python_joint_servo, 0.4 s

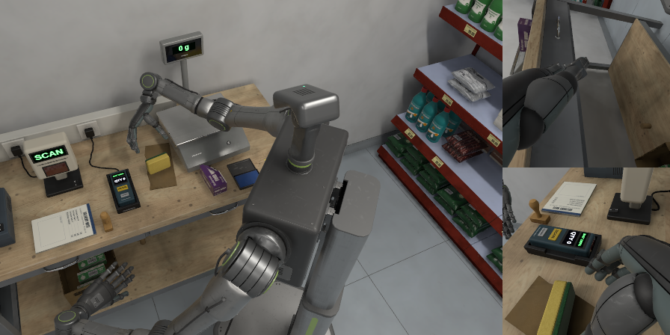R joints 50 27 50 65 -103 -26, 709 -284 1010, -54 26 -80, 66 72 -21, 108, tips 17 -8 148, 25 119 149, 5 119 149, -15 119 145, -33 117 126. L joints 23 21 58 81 -83 -149, 640 262 779, 54 -43 -72, 53 84 -10, 36, tips 66 -123 89, 32 -171 115, 5 -183 121, -21 -173 116, -47 -146 102. Torso joints 851. Camera -30 691 2230, 19 -63 -76, -94 -35 5
right.servo_j([0.876, 0.466, 0.871, 1.126, -1.792, -0.460])
right.gripper.move(0.108)
right.move_thumb(0.017, -0.008, 0.148)
right.move_index(0.025, 0.119, 0.149)
right.move_middle(0.005, 0.119, 0.149)
right.move_ring(-0.015, 0.119, 0.145)
right.move_little(-0.033, 0.117, 0.126)
left.servo_j([0.399, 0.369, 1.008, 1.406, -1.453, -2.595])
left.gripper.move(0.036)
left.move_thumb(0.066, -0.123, 0.089)
left.move_index(0.032, -0.171, 0.115)
left.move_middle(0.005, -0.183, 0.121)
left.move_ring(-0.021, -0.173, 0.116)
left.move_little(-0.047, -0.146, 0.102)
torso.move(0.851)

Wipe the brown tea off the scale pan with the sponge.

right.servo_j([0.891, 0.440, 1.018, 0.783, -1.782, -0.298])
right.move_thumb(0.017, -0.008, 0.147)
right.move_index(0.025, 0.118, 0.150)
right.move_ring(-0.015, 0.120, 0.145)
right.move_little(-0.033, 0.119, 0.125)
left.move_thumb(0.066, -0.123, 0.090)
